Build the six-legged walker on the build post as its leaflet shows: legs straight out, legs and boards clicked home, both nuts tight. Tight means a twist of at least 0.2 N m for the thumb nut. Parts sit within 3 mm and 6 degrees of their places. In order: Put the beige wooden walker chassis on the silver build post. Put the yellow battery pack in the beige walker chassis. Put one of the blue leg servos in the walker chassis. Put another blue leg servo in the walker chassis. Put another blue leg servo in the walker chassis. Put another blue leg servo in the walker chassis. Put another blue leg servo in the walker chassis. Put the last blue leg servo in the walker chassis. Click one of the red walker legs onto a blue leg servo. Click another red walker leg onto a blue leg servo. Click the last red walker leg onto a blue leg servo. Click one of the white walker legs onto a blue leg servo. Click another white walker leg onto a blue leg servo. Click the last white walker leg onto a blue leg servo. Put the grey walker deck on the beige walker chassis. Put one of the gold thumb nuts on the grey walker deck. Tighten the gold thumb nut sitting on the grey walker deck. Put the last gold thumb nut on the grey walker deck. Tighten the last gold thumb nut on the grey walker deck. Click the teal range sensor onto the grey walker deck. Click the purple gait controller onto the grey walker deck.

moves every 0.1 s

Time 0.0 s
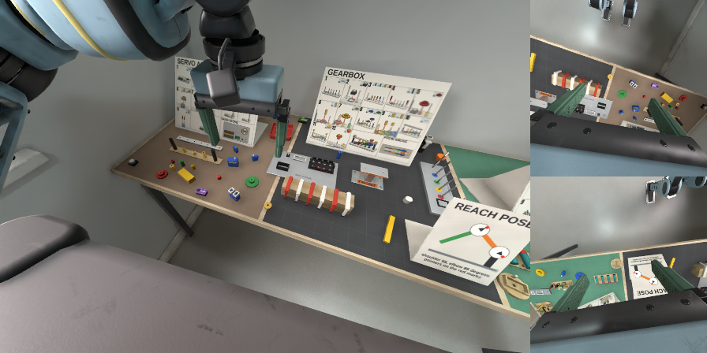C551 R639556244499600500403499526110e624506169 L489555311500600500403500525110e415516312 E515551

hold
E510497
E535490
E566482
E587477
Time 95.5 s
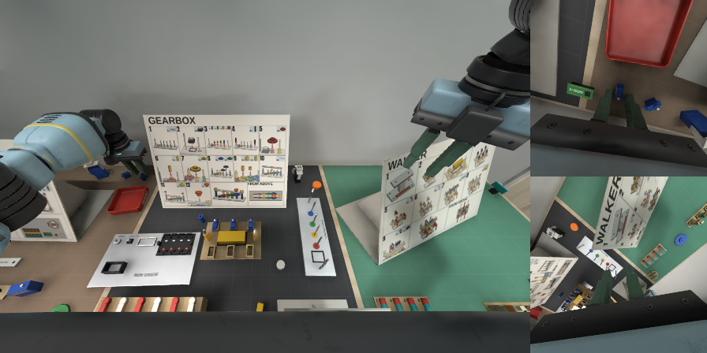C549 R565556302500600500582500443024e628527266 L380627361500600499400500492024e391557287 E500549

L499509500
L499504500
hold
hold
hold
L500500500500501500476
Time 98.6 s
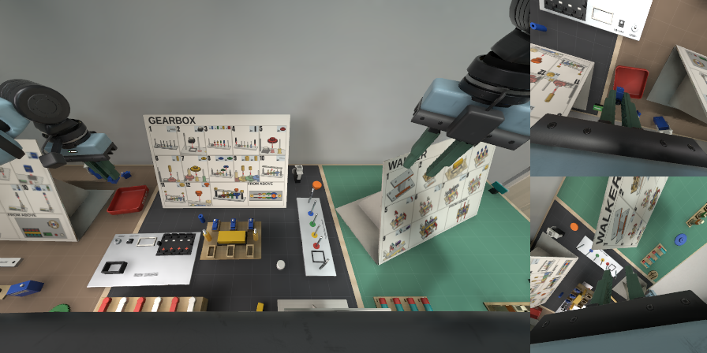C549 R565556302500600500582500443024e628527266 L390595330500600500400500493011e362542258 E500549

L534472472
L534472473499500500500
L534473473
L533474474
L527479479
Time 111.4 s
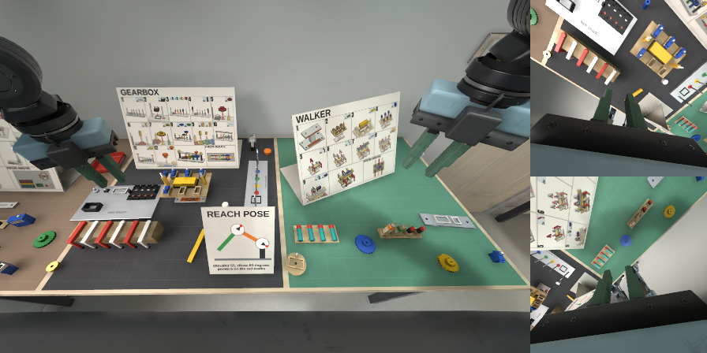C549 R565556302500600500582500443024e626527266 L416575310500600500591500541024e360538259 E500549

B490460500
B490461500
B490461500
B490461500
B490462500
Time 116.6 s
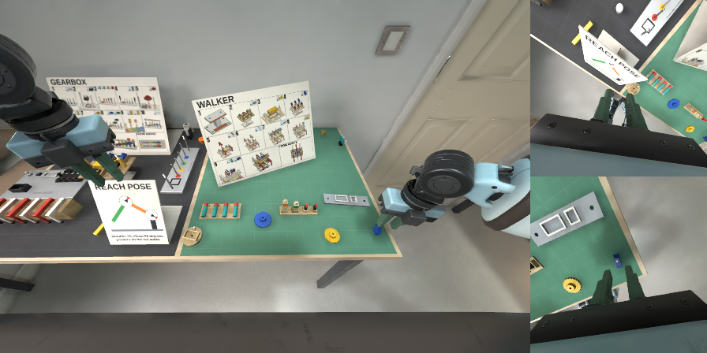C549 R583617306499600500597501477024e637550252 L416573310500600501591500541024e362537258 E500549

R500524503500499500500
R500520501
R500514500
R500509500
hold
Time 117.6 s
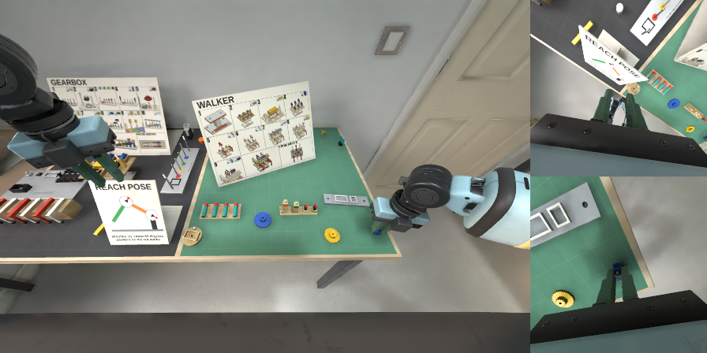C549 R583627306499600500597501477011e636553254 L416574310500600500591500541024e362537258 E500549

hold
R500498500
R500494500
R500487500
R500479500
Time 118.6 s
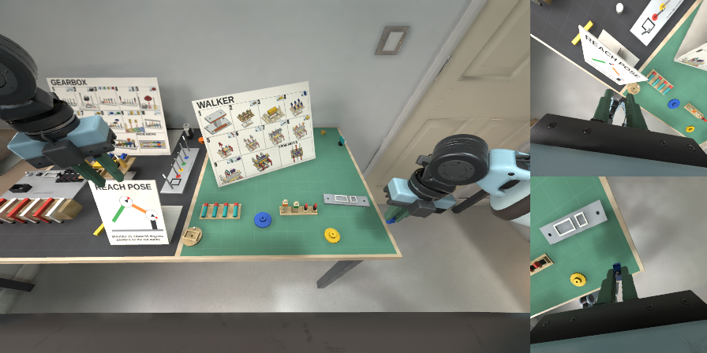C549 R583607306499600500597501478011e637548252 L416574310500600500591500541024e362537258 E500549

R500470500e501488500
R500471500
R500472500
R500477500499500501500
R499485500
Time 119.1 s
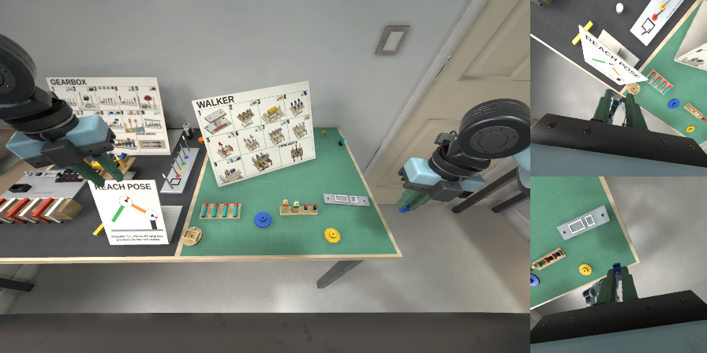C549 R583592306499600500598501478011e638543252 L416573310500600500591500541024e362537258 E500549

R500492500
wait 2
R500500500
hold
B500501500
B500503500
B501505500
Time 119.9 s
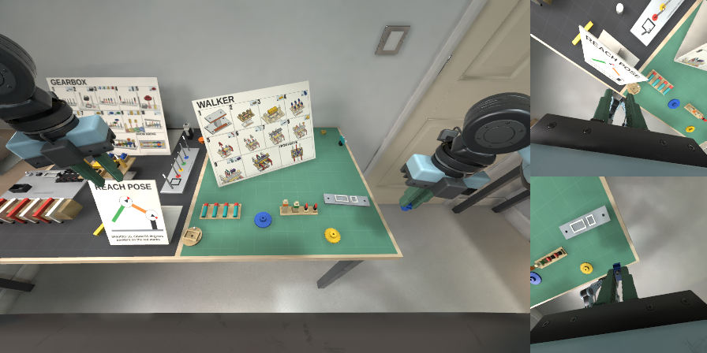C549 R583590306499600499598501478011e637542252 L415573309500600500591500541024e362537258 E500549

B502508500
B502511500
B502514500
B502517500
B503520500
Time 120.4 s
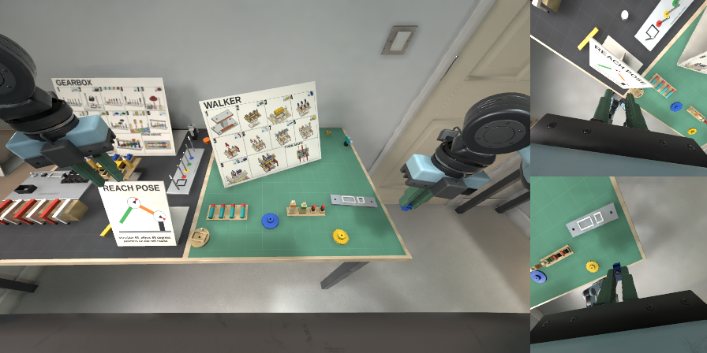C549 R583591306499600499598501478011e636542252 L416573309500600500591500541024e361537258 E500549

B504522501
B504524501
B504526500
B504528500
B505530500
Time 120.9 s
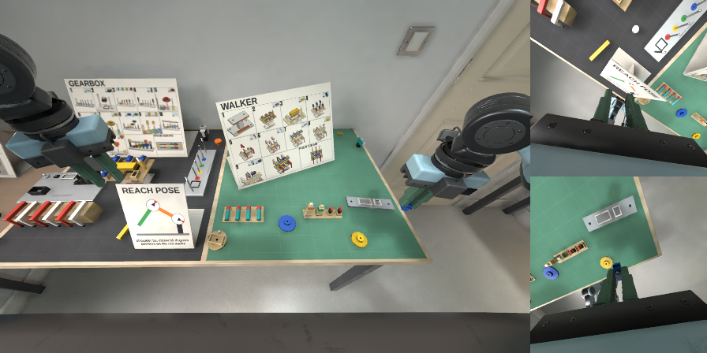C549 R583591306499600499598501478011e636542252 L416573309500600500591500541024e360537258 E500549

B505532501
B505534501
B506535500
B506536500
B506537500
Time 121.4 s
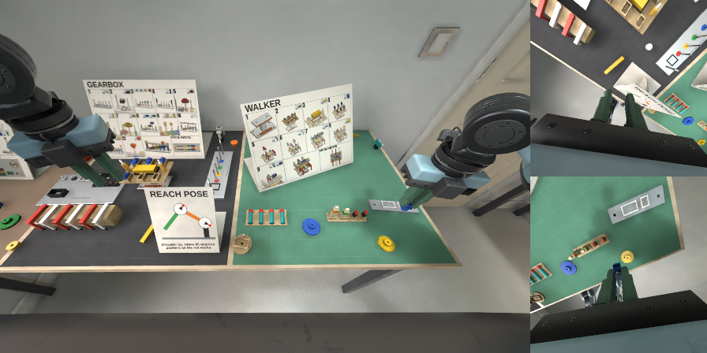C549 R583590306499600499598501478011e638542252 L416573309500600500591500541024e362537258 E500549

B506538501
B506538501
B506539500
B506539500
B506539501
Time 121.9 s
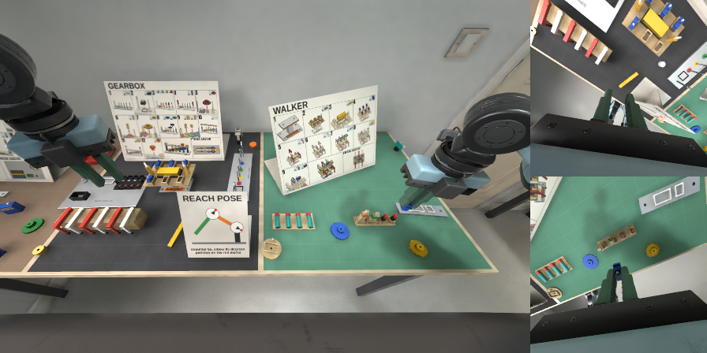C549 R583590306499600499598501478011e638542252 L416573309500600500591500541024e362537258 E500549

B506539501
B506538500
B506537500
B506536500
B505536501
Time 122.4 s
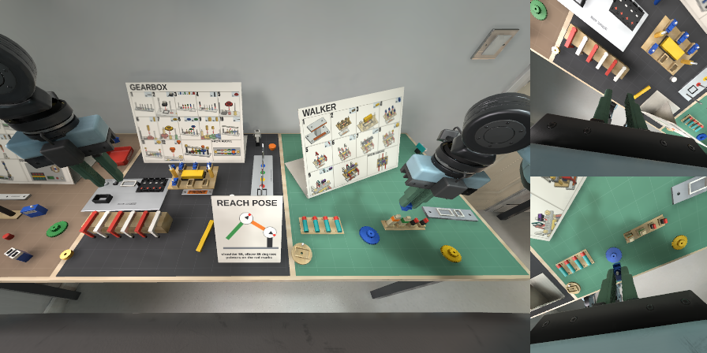C549 R583590306499600499598501478011e638542252 L416573310500600500591500541024e362537258 E500549

B505535501
B505533500
B505531500
B505529500
B505527500
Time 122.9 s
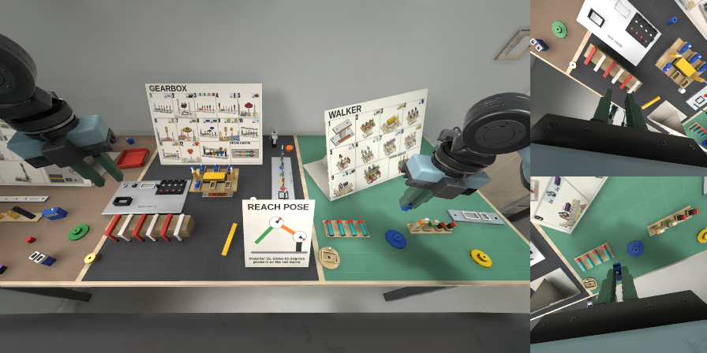C549 R583590306499600499598501478011e638542252 L416573309500600500591500541024e362537258 E500549

B504525500
B503522501
B503520501
B503518500
B502515500
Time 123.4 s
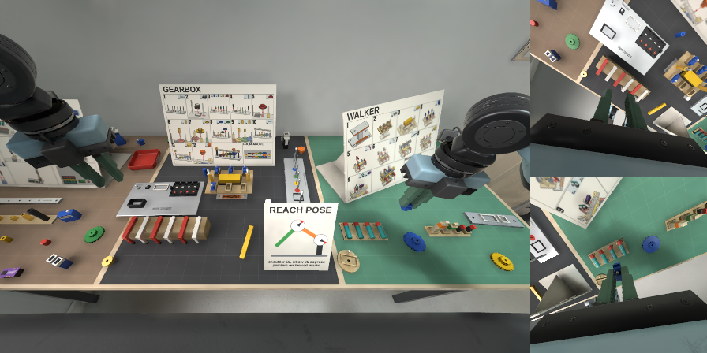C549 R583590306499600499598501478011e638542252 L416573310500600500591500541024e362537258 E500549

B502512500
B502510500
B501507500
B500504500
hold
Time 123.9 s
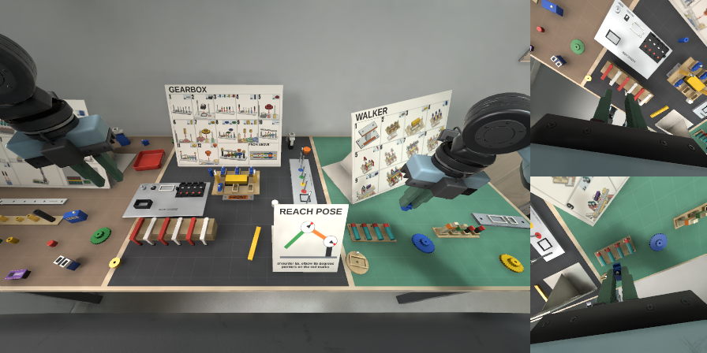C549 R583590306499600499598501478011e638542252 L416574309500600500591500541024e363537258 E500549

hold
hold
hold
hold
hold
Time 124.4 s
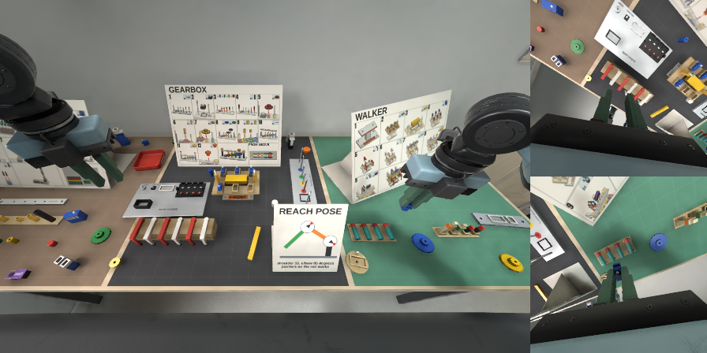C549 R583590306499600499598501478011e638542252 L416573309500600500591500541024e362537258 E500549

hold
R490500503500506500500
R479500506500513500500
R470501509500522500500
R464501511500529500500
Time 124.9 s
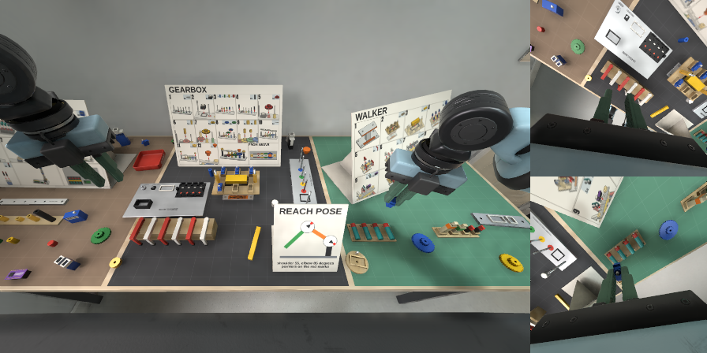C549 R573591309499600499589501454011e634543259 L416573309500600500591500541024e362537258 E500549

R460501512501534500500
R458500512501537500500e475498534
R458500512500537500500e473496533
R458500513500537500500e469498533
R457501513500538500500e468500531
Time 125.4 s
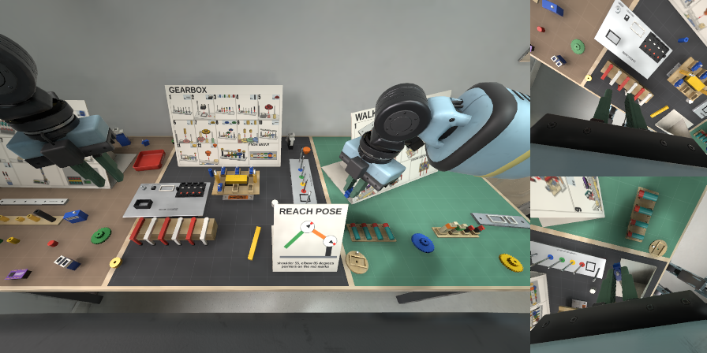C549 R550591316500600500538500408011e619542278 L416574310500600500591500541024e362537258 E500549

R457501512501538500500e466499529
R458501512501538500500e465499526
R458500512501537501500e465499523
R457501512500537501500e464499521
R457501513500538501500
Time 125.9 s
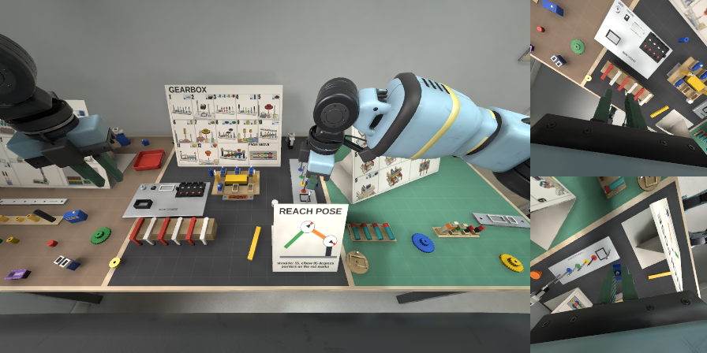C549 R529591322500600500475500403011e599542292 L416573309500600500591500541024e362537258 E500549

R458500513500538500500
R458501512500537500500
R458501512501537501500
R458500512501538501500e458497510
R458500512500538501500e456496508
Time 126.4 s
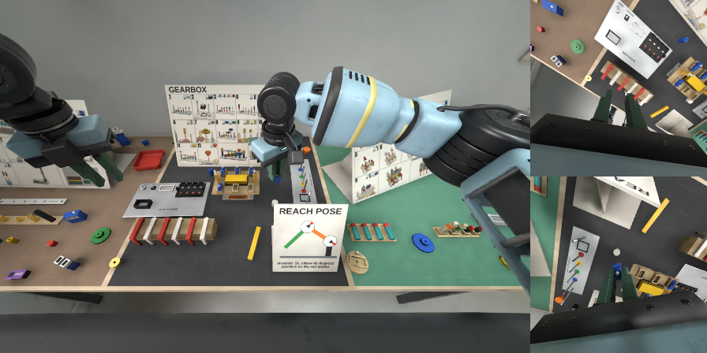C549 R505592329500600499417500444011e576542300 L416573309500600500591500541024e362537258 E500549

R458502512500536500500e455498505
R463507510501532500500
R470512509501527501500
R481520506501518501500
R491524503501509500500
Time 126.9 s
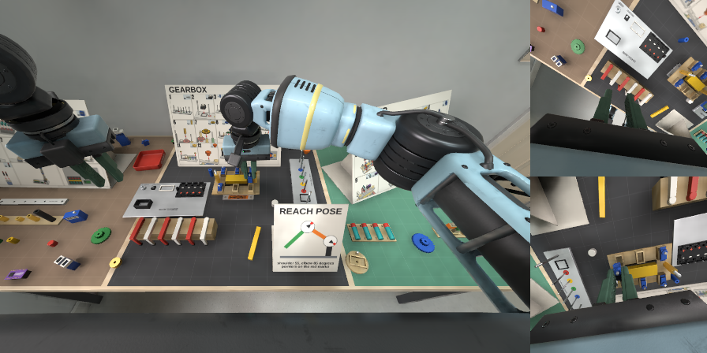C549 R487598334500600500400500497011e557544301 L416574309500600500591500541024e362537258 E500549

R497520501500503500500
R499513500
R500506500
hold
hold
hold
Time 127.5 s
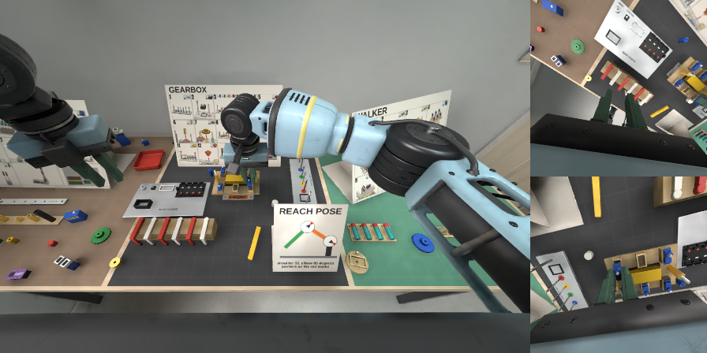C549 R486603334499600499400499499011e556548301 L416573310500600500591500541024e362537258 E500549

R501503500500501500500
R501506500
R501509501
R501511501
R500512500
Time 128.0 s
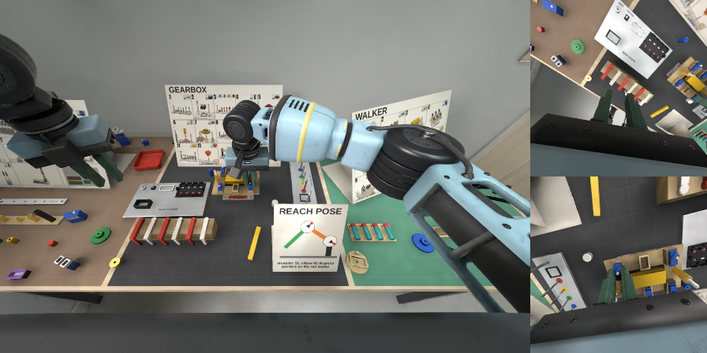C549 R487608335499600499400499499011e556550301 L416573309500600500591500541024e362537258 E500549

R500511500
R500510500
R500506500
R500503500
hold
hold
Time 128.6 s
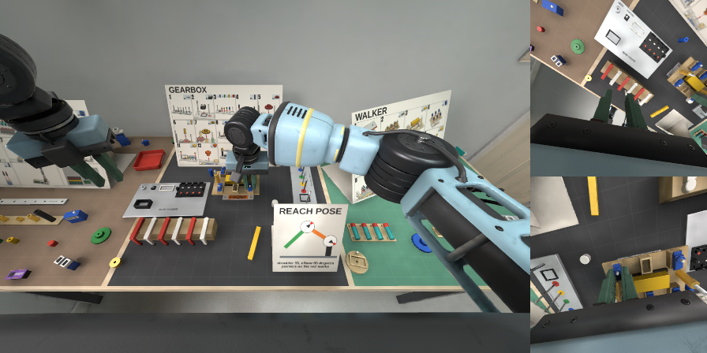C549 R486611335499600500400499499011e556552301 L416573310500600500591500541024e362537258 E500549

R500502500500500500515
R500502500500500500513
hold
hold
R500499500 L501499500500499500500
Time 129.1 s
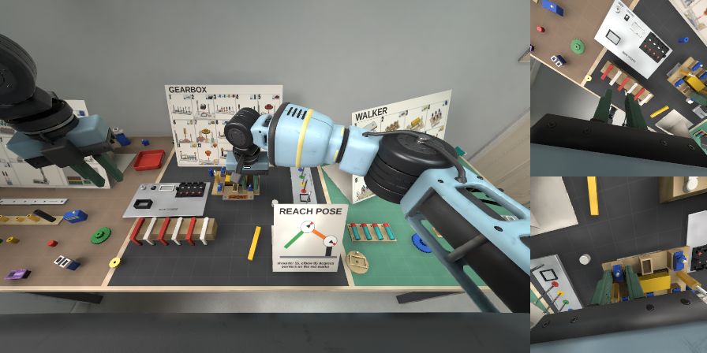C549 R486611335499600500400499499024e556552300 L416573309500600500591500541024e362537258 E500549

R500495500 L504495498500496500500
R501490500e501491501 L509489495500492500500
R502480499 L516480491500485500500
R504471499 L522473489500479500500
R512469497 L525470487500477500500
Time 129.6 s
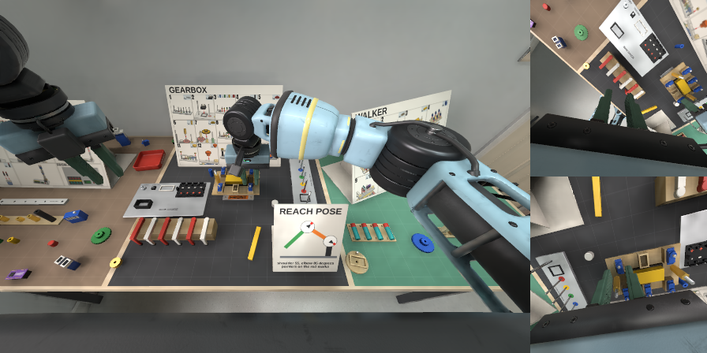C549 R487603335499600500400499499024e557547301 L422565306500600501580500560024e365534261 E500549

R522471494 L524471488499477500500
R534477491 L519477491499482500500e508478506
R543484489 L512486494500488500500e504482501
R547488487499501500500e549493493 L506493497e502492500
R548489487e548493490
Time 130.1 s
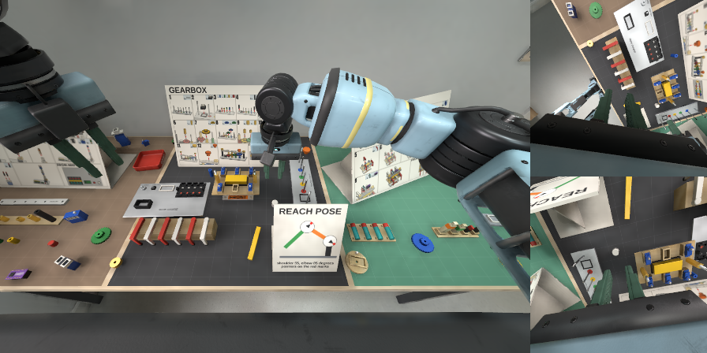C549 R507591329499600500400499500024e578542300 L431555302499600500560500580024e369525265 E500549

R549488488e547494487
R549488487e546495484
R549488487e544496481
R548488487e543496478
R549489487e540496476
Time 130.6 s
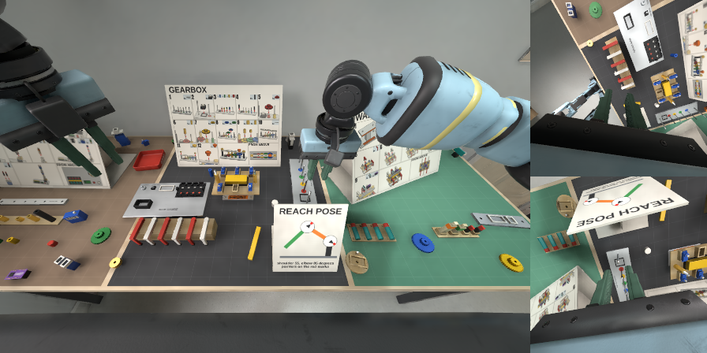C549 R534585322499600500400499500024e603539290 L431555302500600500560500580024e369525265 E500549

R549489487e539496473
R548488488
R548489487
R548488487
R549488488
